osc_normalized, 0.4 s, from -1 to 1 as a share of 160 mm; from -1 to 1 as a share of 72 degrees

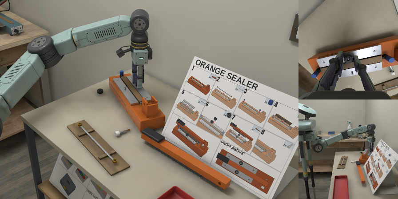R 809 -117 930, 0 -1 -100, -60 -80 0, 28. Base. Camera -86 -970 1630, 63 56 -53, 68 -73 3

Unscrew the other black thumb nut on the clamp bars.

[0.000, 0.000, -0.002, -0.001, 0.001, -0.003, 0.73, 0.000, 0.000, 0.000]
